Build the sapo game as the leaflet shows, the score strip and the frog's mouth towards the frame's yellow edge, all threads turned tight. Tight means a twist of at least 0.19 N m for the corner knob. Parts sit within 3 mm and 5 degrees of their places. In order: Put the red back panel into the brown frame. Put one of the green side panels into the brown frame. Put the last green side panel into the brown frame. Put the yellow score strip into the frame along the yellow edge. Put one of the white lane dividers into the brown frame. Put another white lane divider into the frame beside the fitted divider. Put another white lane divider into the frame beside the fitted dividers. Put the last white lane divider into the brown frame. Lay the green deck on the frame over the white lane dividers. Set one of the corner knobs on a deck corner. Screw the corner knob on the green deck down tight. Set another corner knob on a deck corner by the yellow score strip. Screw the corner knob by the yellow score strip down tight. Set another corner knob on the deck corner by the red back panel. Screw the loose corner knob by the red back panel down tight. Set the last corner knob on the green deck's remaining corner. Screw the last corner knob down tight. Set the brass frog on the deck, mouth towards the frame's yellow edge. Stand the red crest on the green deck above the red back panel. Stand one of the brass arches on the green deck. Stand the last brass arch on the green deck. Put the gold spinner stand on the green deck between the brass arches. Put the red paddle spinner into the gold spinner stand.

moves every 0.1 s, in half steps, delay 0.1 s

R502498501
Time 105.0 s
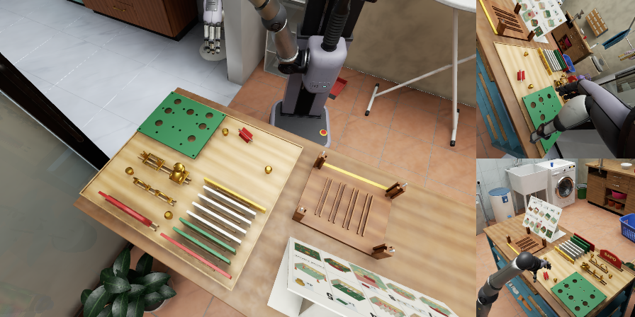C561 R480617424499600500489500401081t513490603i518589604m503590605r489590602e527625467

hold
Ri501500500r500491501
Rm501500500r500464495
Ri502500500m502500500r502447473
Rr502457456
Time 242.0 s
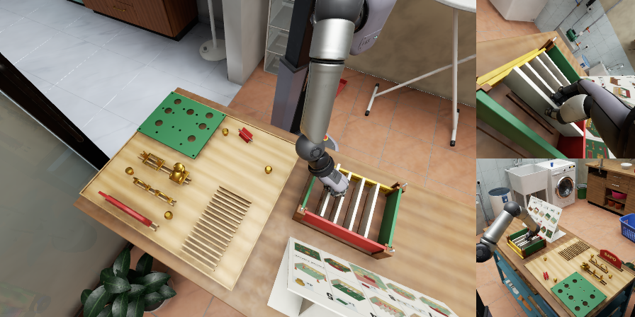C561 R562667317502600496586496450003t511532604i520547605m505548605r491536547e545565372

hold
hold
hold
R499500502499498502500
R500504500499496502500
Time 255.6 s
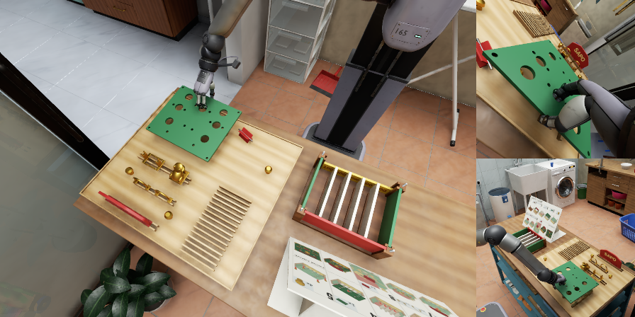C561 R469661399500600501451501413034t513516604i519562605m505562605r491536548e525563433

R630470426e513458578
R632470427e496510638
R632468425498496499500e485558655
R633466423t501530491m500483494r500501499e483582633
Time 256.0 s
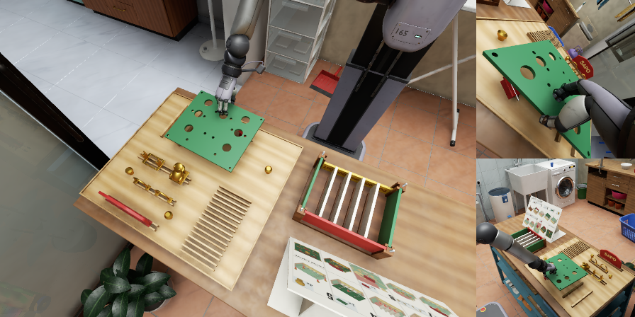C561 R488657388500600501451501413034t513516604i519562605m505562605r491536548e527555443

R629464422497494501500e486578580
R625462422
R622464423
R623468426497500503500
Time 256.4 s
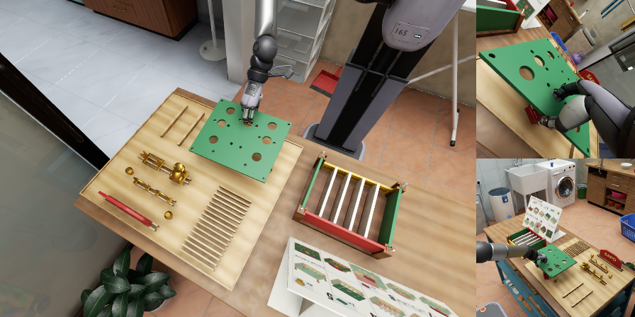C561 R508652376501600501453501412034t511516604i519562605m505562606r491537547e525565459

R625472426
R626474425
R628480425e501480399
R630484424496498500500t505530491i499484496e509480390
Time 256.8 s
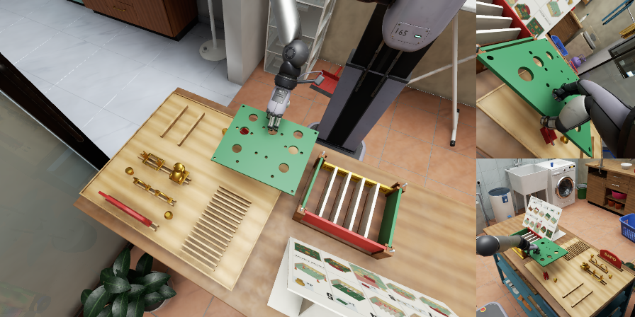C561 R527648365500600500453500412034t511515604i519562605m505562606r491537547e524564449

R630490426e516484382
R630494426e525486375
R632498427e536490370
R632498425e544496369
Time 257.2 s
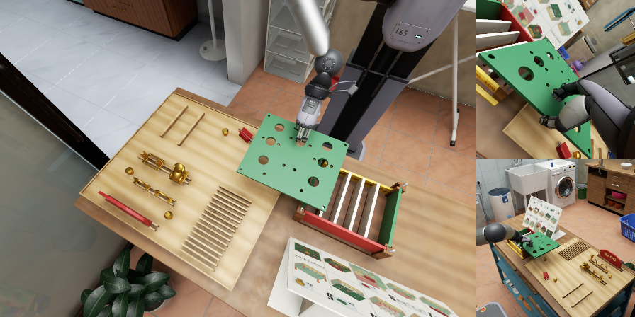C561 R546647353500600500453499412034t512515604i520562605m505562606r491537547e526561431

R632500425497498501500
R630498424
R629498428
R626498429
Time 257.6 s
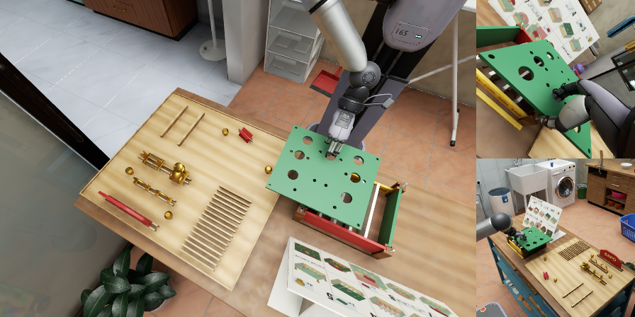C561 R566647341499600499454499411034t512515604i520562605m505562606r491537547e534560411

R615506437
R596516447e562528423
R568528464e543534446
R540532479e525534464
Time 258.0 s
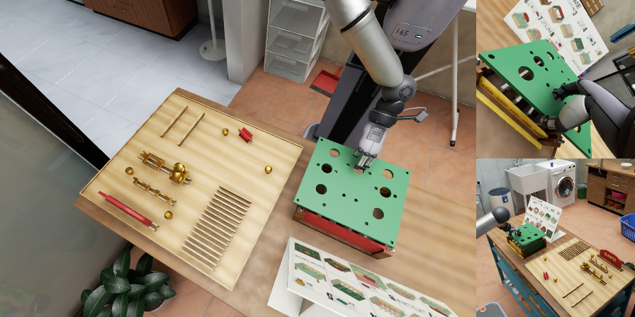C561 R583649331499600499454499411034t512515604i520562605m505562606r491537547e546561395

R519526490e514522480
hold
R502504501497498501500
hold
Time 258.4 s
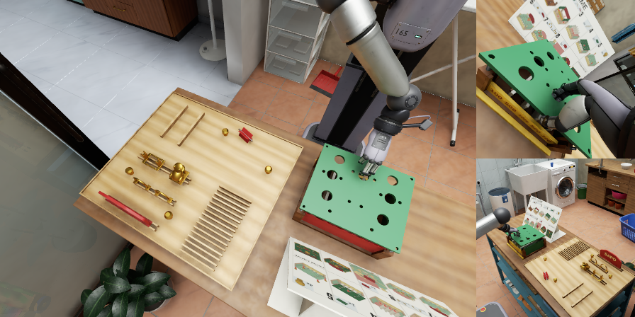C561 R587653329500600499454499411034t512515604i520562605m505562606r491537547e549566390

hold
R502496501497500501500
hold
hold
R503500499496500500500
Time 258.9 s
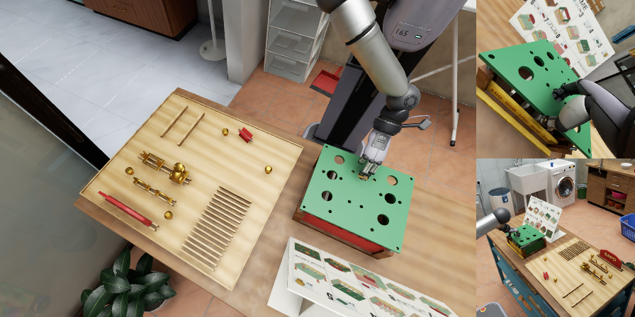C561 R586653329499600499454498411034t512515604i520562605m505562606r491537547e549566390

R503504499494502500500
R501508498492502499500
R501510498492504499500
R501506498
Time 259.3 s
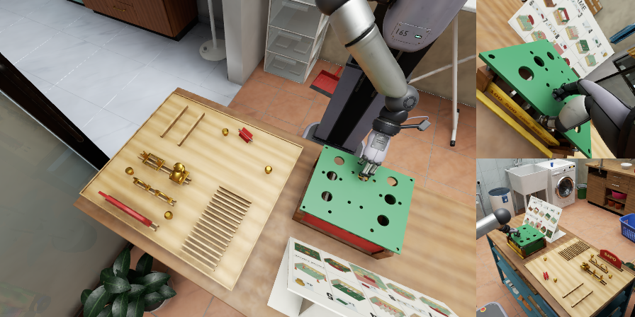C561 R587654329500600496454497411034t512515604i520562605m505562606r491537547e549567390

hold
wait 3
R504498501
R504502501
R502504501t505530490m499482493
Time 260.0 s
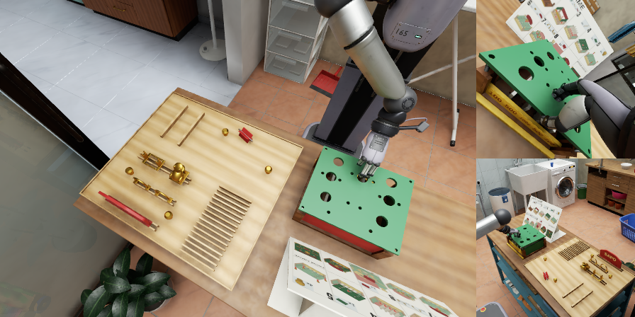C561 R586655329501600495453496412034t512515604i520562605m505562606r491537547e549568390

R502506501
R502506501
R502506501
R501506503
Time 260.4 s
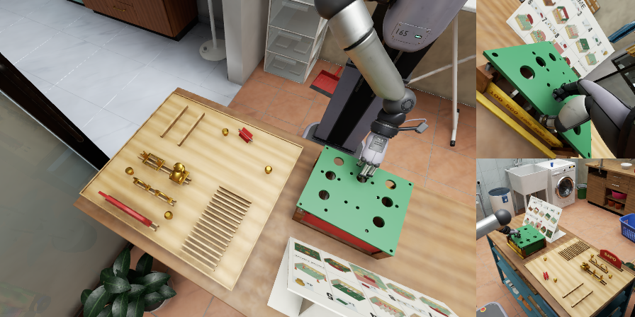C561 R587657329501600495453496412034t515515604i520562605m505561606r491537547e549569389

R499506502t501530491m500483494
R499508502
R502508501
R502508501
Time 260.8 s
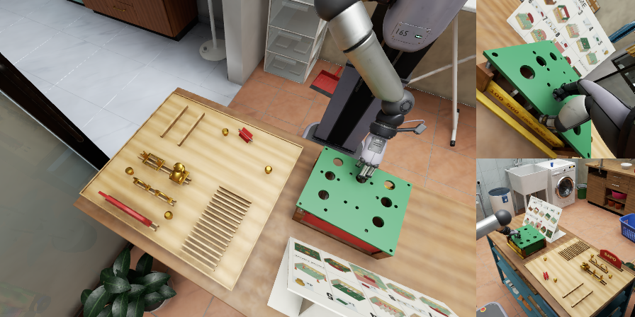C561 R586658329500600494453495412034t515515604i520562605m506561606r491537547e549570389

R502508501
R502508501
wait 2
R502500501
R502492501t500531491
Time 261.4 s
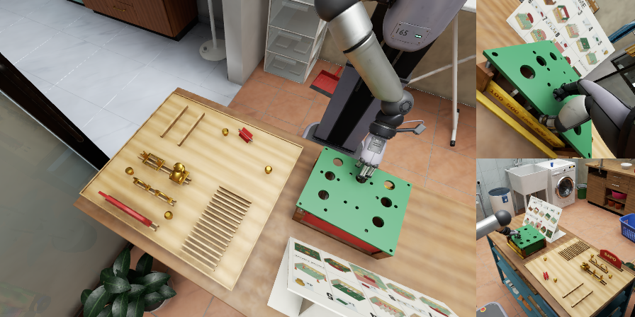C561 R586658329500600494453495412034t514515604i520562605m506561606r491537547e549570389

R502488501502496501500
R502484501503492499500
R499482502503490499500
R501484503503490497500
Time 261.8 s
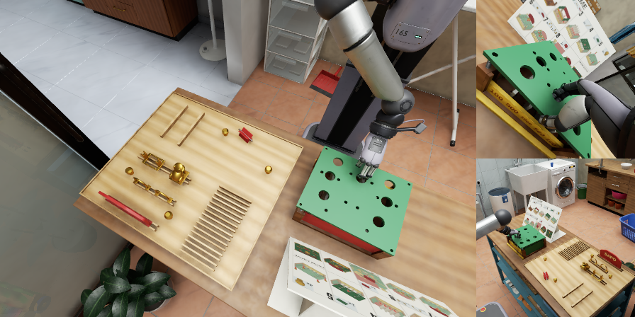C561 R586657329501600495455496411034t514515605i520561605m506561606r491537547e549569389

hold
R502494501
hold
hold
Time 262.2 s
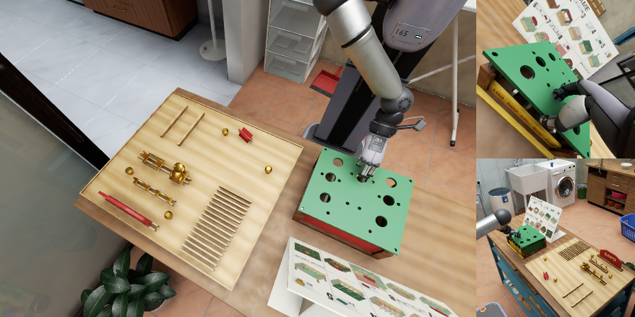C561 R586656329502600497457498410034t513515605i520562605m506561606r491537547e548567391

R502488501497498501500
R502482501
R502476501
R504476501
R504488501497500503500
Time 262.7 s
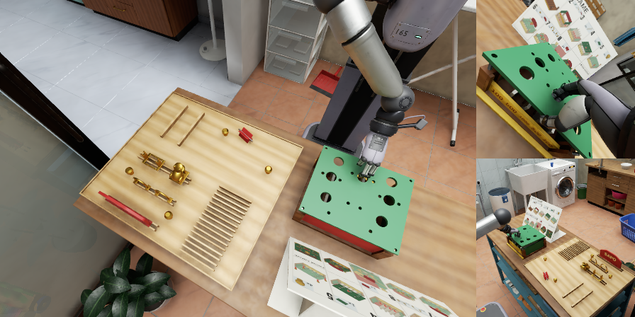C561 R586654329502600497458498409034t513515605i520562605m506561606r491537547e548566391

R503500503496500505500
R503510503495500507500
R501512503
R502510501496500505500
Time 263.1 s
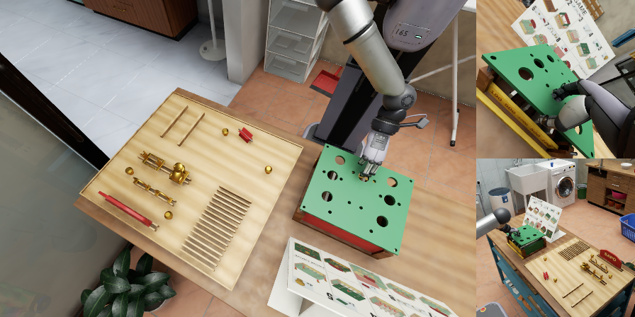C561 R586654329501600496458496409034t513515605i520562605m506561606r491537547e549566391

hold
R504500501t500530490
hold
hold
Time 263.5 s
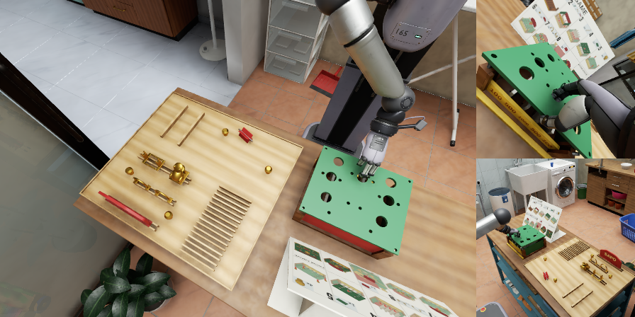C561 R586655329499600495458495410034t513515605i520562605m506561606r491537547e549567390

R502488501
R502480501498500499500
R501488503494500498500
R503502503493500497500
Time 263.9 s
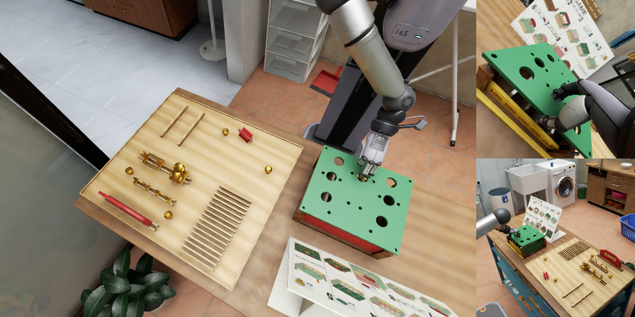C561 R586654329499600495458495410034t513515604i520562605m506562606r491537547e549566390

R503508503
hold
hold
hold
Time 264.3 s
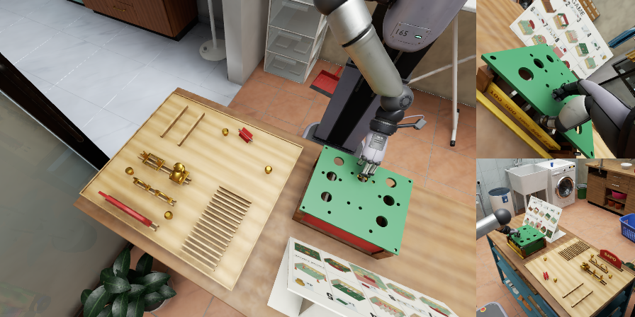C561 R586655329501600492457493410034t513515604i520562605m506562606r491537547e548567391

R502498501
hold
R502496501
R502486501
R502480501498500499500
R502484501496500499500
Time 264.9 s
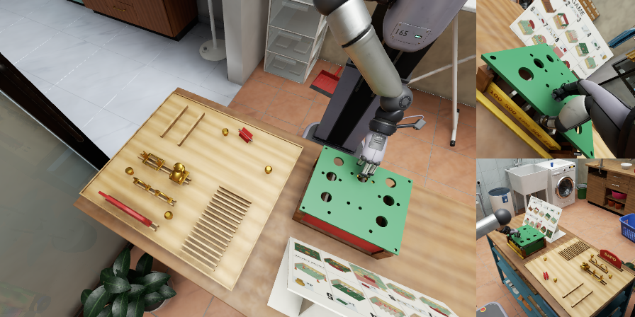C561 R586655329501600492457493410034t513515604i520562605m506562606r491537547e548567391

R501496503495500496500e489508506
R501506503493500495500e487516506
R501510503e488520504
R501508503494500498500e493514502
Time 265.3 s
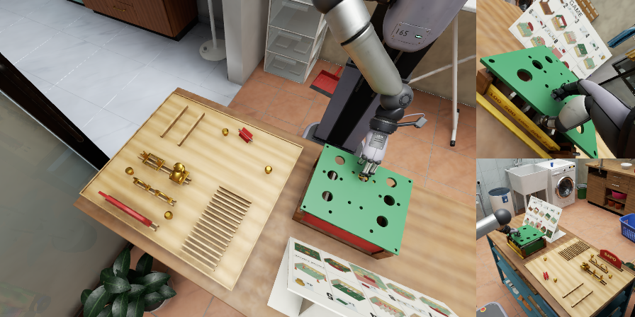C561 R586654329503600491457493410034t513515604i520562605m506562606r491537547e547567392

hold
hold
hold
hold
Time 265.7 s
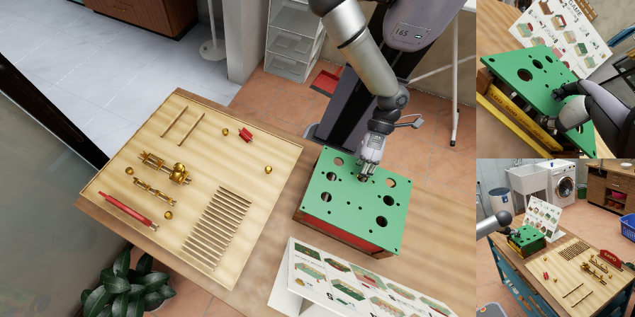C561 R586655329504599489456492410034t512515604i520562605m506562606r491537547e546569392

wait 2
R501496503
R501498503
R501502503t502530491m498482493
R501504503
R502506501
R503506499
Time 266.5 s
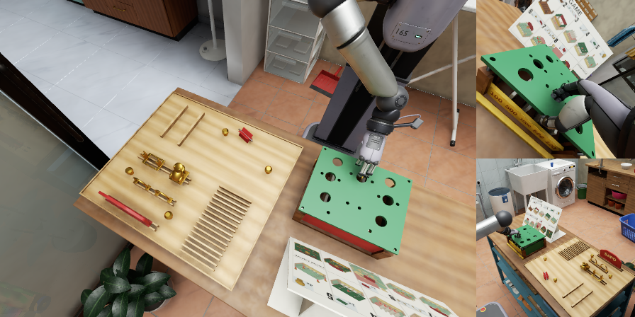C561 R586656329504599489457492410034t512515604i520562605m504561606r491537547e546569392

R504506500
R504506500
R504506501
R504508501
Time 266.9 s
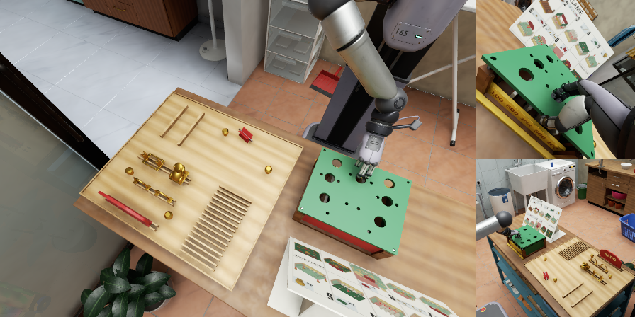C561 R586657329504599489457492410034t512515604i520562605m504561606r491537547e546570391

R504508501
hold
hold
hold
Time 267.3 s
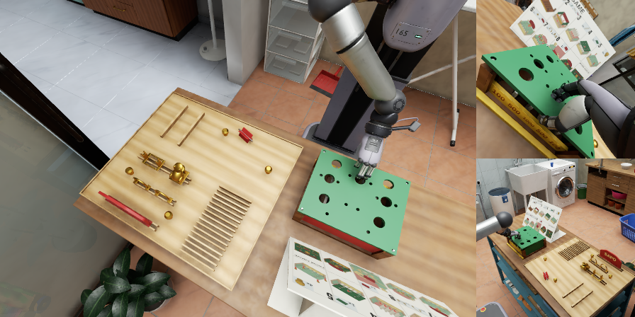C561 R586659329504599489457492410034t512515604i520562605m504561606r491537547e547571391

hold
R502504501
R502508501
R502514501
R502514501
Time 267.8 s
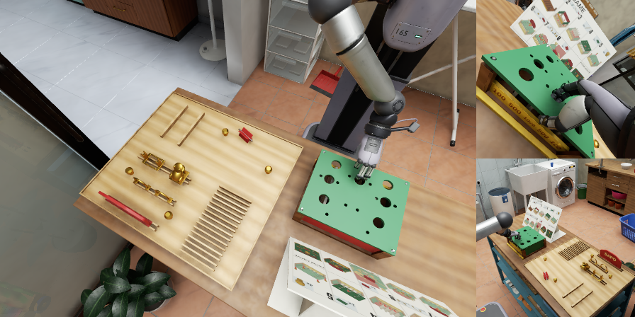C561 R586660329504599489457492410034t512515604i520562605m504561606r491537547e547572390

Rt501530491
hold
hold
hold
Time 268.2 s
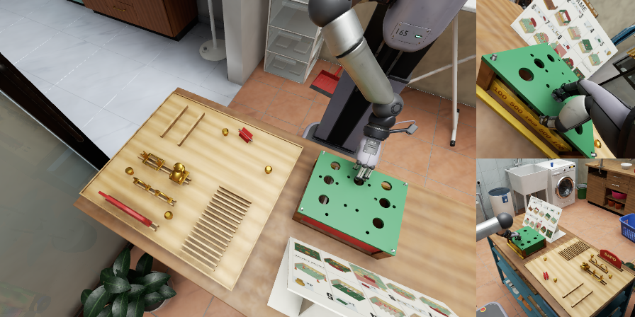C561 R586662329504599489457491410034t512515604i520562605m504561606r491537547e547573390

hold
hold
R501500503
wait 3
R502502501t500516497i500492498m501491497
Rt500499500i500499500m500499500
Rt500499500i500502500m500501500
Rt500498500i500503500m499503500
R502500501t500497500i500504500m499504500
Rt500494500i500507500m500508499r500499502
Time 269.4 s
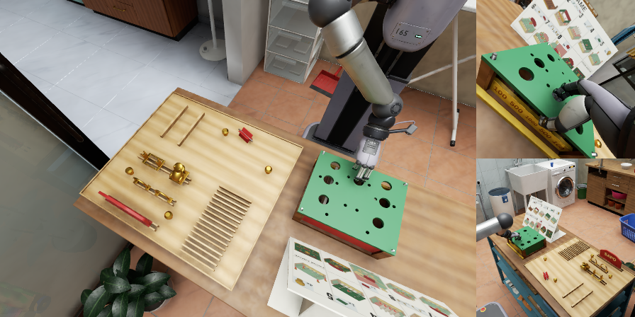C561 R586662329504599489457491410039t512512605i520564605m504564606r491537547e547574390

Rt500496500i500505500m501506499r500499504
Rr500499504
Rt501500500m501500500r500499505
Rt501501500r500499504
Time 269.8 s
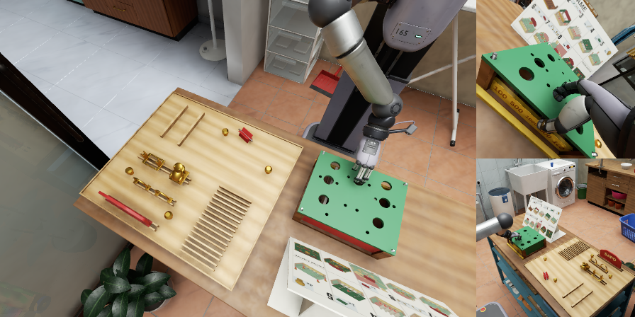C561 R586662329504599489457491410050t512508605i520570605m504570605r491535550e547574390

Rm501499500r500499504
Rt500501500
R502498501
hold
R502486501
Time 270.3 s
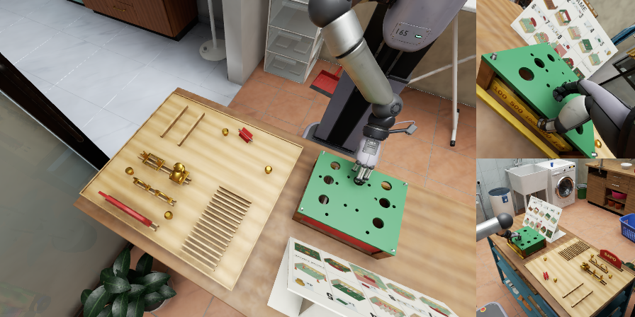C561 R586662329504599489457491410049t513509605i520570605m505570605r491534555e547574390

R501464503
R497438503502502501500
R488420504502506501500e487446529
R460424508503516499500
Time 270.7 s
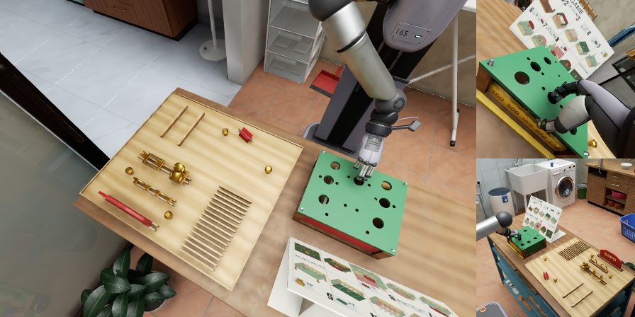C561 R586657329503599489456491411049t513509605i520570605m505570605r491534555e547570391

R424448513504528500500
R390472519506540500500
R369490522506548500500
R361496521506552502500
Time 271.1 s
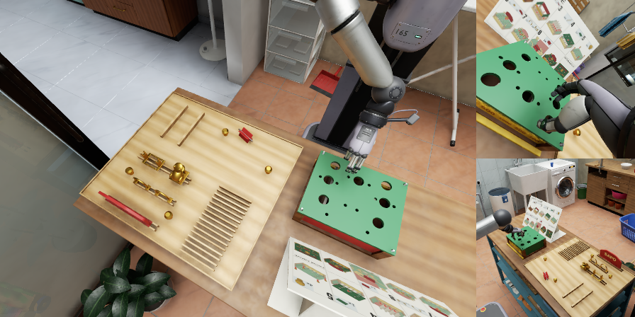C561 R574649331502600491443494418049t513509605i520570605m505570605r491534555e543564397

R358500522508552501500e464502544
R360506523508552501500e465510540
R362520524506550500500e467520534
R365538522506550500500e473528524
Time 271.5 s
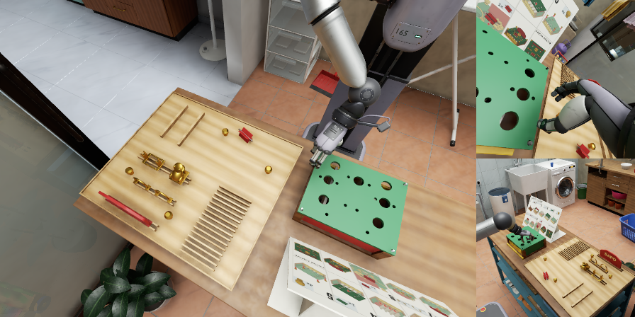C561 R552649334500600494423496436049t513509605i520570605m505570605r491534555e537564404

R369556522506548500500e478542513
R374566522506546500500e483548504
R376572521504546500500
R395570517504538500500
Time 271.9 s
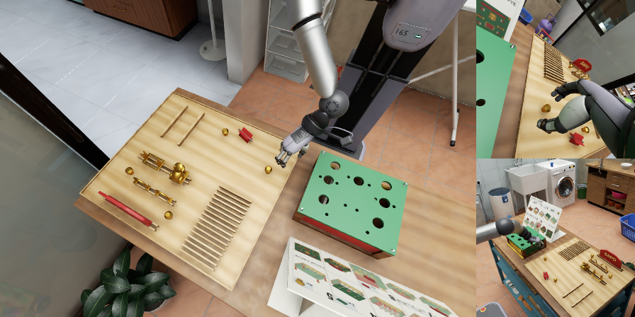C561 R531658338499600498409498458049t513509605i520570605m505570605r491534555e533569407

R426566514503528499500
R458552507502516501500
R483534504
hold
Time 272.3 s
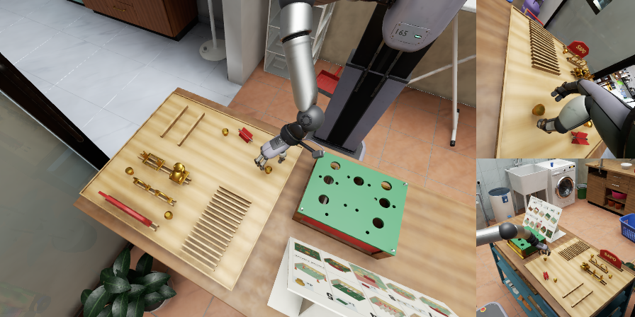C561 R519668340500600499404500472049t513509605i520570605m505570605r491534555e532576406

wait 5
R503496499
hold
hold
R503512499t500501500m500499500
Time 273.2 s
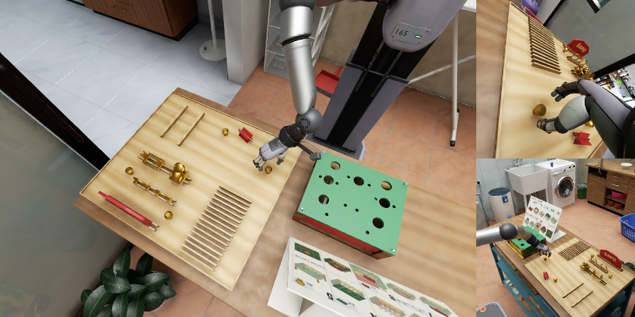C561 R519669340499600499404499473049t513509605i520570605m505570605r491534555e532578405

R503528499t500509499i499496500m500495499r500500499
R503542499t500503500i500497500m500496500r500499500
R502542501t500508499i500496499m500496499
R502530501t501517497i499490499m500491498r500500498
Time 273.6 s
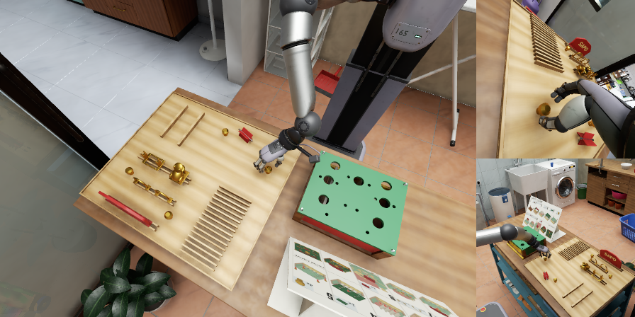C561 R519673339499600499404499473040t513514604i520567605m505566605r491534555e533580404

R502516501t500499500i500499500m500501500r500501500
Rm500503501r500500501
hold
hold
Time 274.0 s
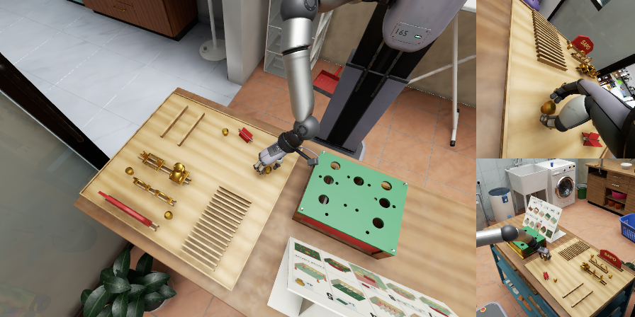C561 R518676339499600499404499473037t513516604i520565605m505565605r491534555e534582403

hold
Rt500505500i500496500m500496500
Ri500495500m500495500
Rt500505500i500495500m500495500
Rt500504500i500495500m500495500
Rt500503500i500495500m500495500
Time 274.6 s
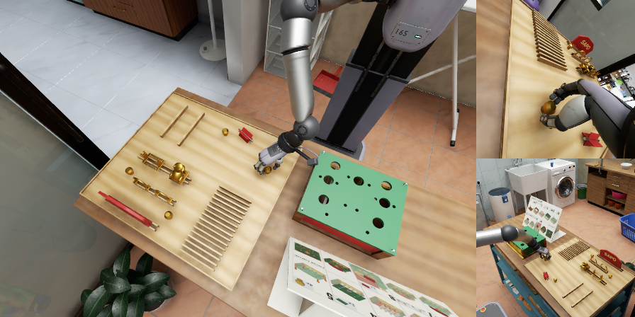C561 R518676339499600499404499473030t513518604i520561605m505561605r491533556e534582403

Rt500503500i500495500m500495500
Rt500503500i500495500m500495500
Rt500503500i500495500m500495500
Rt500499500i500497500m500500499
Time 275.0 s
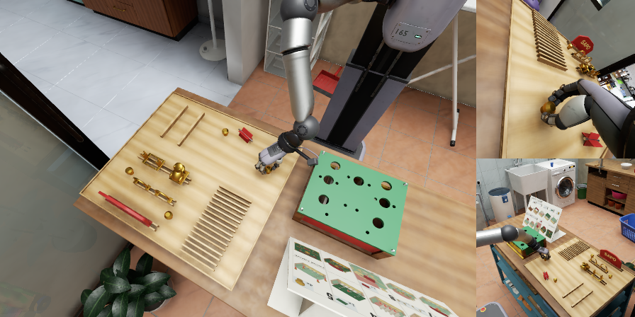C561 R518676339499600499404499473022t513521604i520555605m505556605r491533556e534582403

Rt500506499i500498499m500497499r500500499
Rt501513496i499496498m500495497r500500498
Rt501516496i499495498m500493498r500500497
Rt501511497m500495498
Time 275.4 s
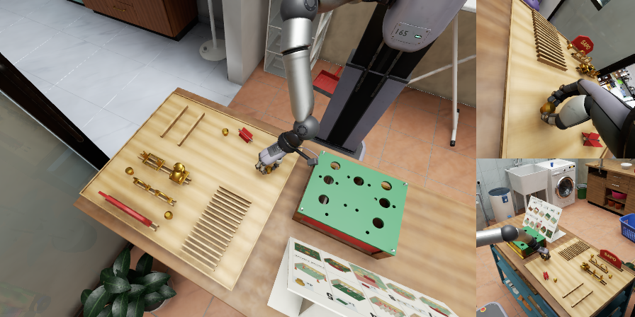C561 R518676339499600499404499473020t513522604i520554605m505554605r491533555e534582403

Rt501511497m499494498r500500498
R502494501i499494499r500500498
R502480501r500500498
R504460501
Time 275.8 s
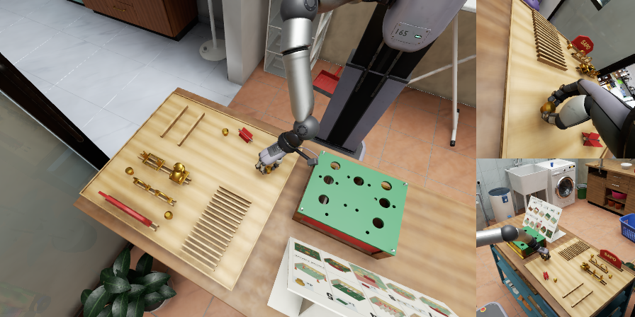C561 R518676339499600499404499473019t513523604i520554605m505554605r491534552e534582403

R504434500500502500500i499494498r500500498
R508412501
R515394499500506500500t501512497i499493498m500493498r500501498
R523386501500510500500t501514496m500493497r500501498
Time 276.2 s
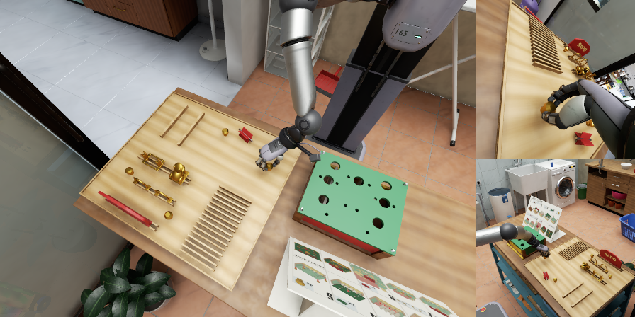C561 R519669339499600499404499473019t513523604i520553605m505554605r491534550e533577405

R528384500500512500500t501516495i499492497m500492497e499442523
R530390501500514500500r500501499
R527410502503512499500
R521430502503510499500r500501499
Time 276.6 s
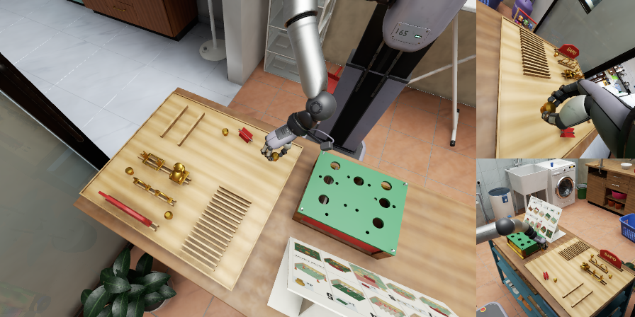C561 R522651339500600499402499479018t513523604i520553605m505554605r491535548e532568408

R514456501
hold
hold
hold
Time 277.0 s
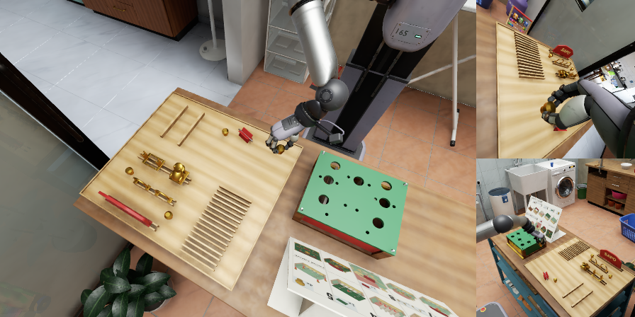C561 R524643340500600500401500483018t513523604i520553605m505554605r491536547e533564410

hold
B501501500
B504506504
B510516512
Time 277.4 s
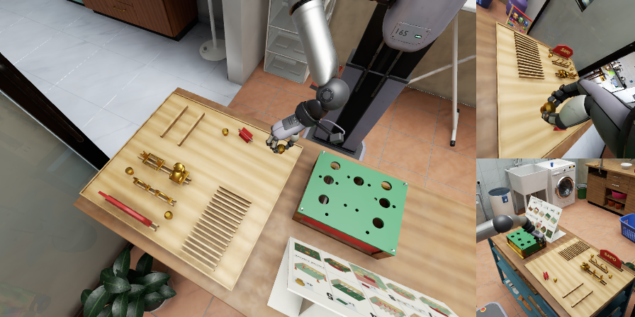C561 R525643339500600500401500483018t513523604i520553605m505554605r491536547e533564409

B517529522
B524540530
B529548536
B532553539
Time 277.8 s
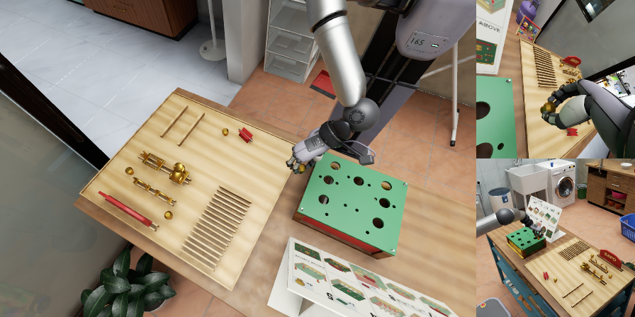C561 R540642319500600500403500476018t513523604i520553605m505554605r491536547e542563393

B532555540
B531554540
B529549537
B525542532
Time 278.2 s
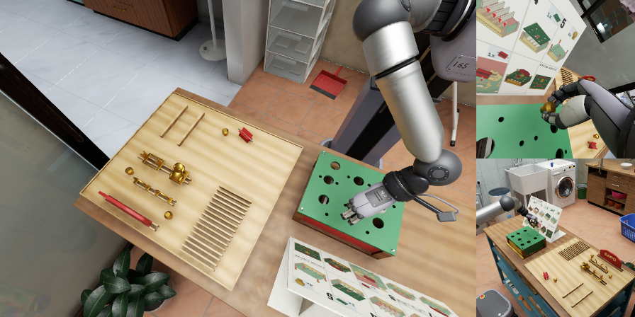C561 R569643286500600500406500465018t513523604i520553605m505554605r491536547e562564361

B520532525
B513521516
hold
R496498505498500499500
